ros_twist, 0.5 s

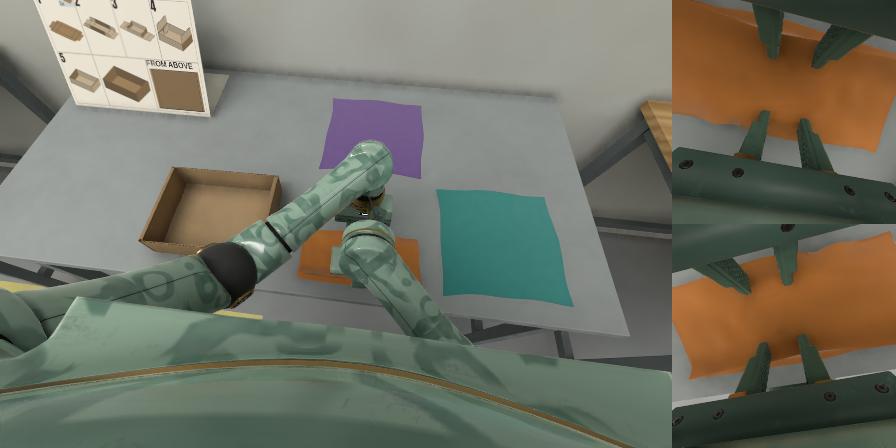R 311 -18 808, 19 0 -98, 2 -100 0, 34. L 389 -13 804, -20 -1 -98, 0 100 -1, 34. Base. Head 7 63. Camera 114 8 1400, 45 5 -89, 12 -99 0

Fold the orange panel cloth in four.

right_twist: {linear: {x: 0.000, y: -0.001, z: -0.008}, angular: {x: 0.01, y: 0.00, z: 0.00}}
right_gripper: {position: 0.034}
left_twist: {linear: {x: -0.002, y: 0.001, z: -0.009}, angular: {x: 0.00, y: 0.00, z: 0.00}}
left_gripper: {position: 0.034}
cmd_vel: {linear: {x: 0.000, y: 0.000}, angular: {z: 0.000}}
head: {pan: 0.00, tilt: 0.00}
